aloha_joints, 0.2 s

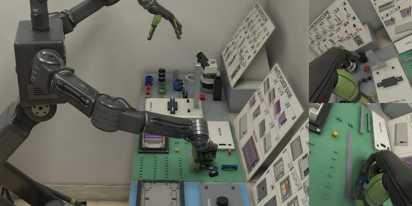R joints 77 59 -95 66 127 -53 -70, 536 -366 782, 0 1 -100, 50 87 1, 14, tips 17 26 107, 18 67 108, 7 45 64, -10 41 58, -22 41 52. L joints 113 28 -81 101 78 -95 71, 490 67 1116, 0 0 -100, -100 0 0, 96, tips 15 12 123, 21 -106 124, 4 -106 125, -13 -107 122, -28 -104 102. Torso joints 354. Base. Camera 112 -1842 1743, 16 89 -43, 98 -17 1
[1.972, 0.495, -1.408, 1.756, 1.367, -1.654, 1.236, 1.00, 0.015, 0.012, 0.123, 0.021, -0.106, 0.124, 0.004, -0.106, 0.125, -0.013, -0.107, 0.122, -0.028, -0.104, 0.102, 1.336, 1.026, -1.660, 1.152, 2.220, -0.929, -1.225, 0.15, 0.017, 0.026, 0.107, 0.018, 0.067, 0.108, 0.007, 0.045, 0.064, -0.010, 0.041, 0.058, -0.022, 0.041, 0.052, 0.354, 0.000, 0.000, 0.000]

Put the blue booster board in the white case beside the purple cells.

[1.973, 0.497, -1.407, 1.760, 1.368, -1.655, 1.237, 1.00, 0.015, 0.012, 0.123, 0.021, -0.106, 0.124, 0.004, -0.106, 0.125, -0.013, -0.107, 0.122, -0.028, -0.104, 0.102, 1.349, 1.050, -1.673, 1.208, 2.187, -0.873, -1.129, 0.00, 0.017, 0.028, 0.106, 0.018, 0.063, 0.107, 0.007, 0.045, 0.064, -0.010, 0.042, 0.057, -0.021, 0.041, 0.052, 0.354, 0.000, 0.000, 0.000]
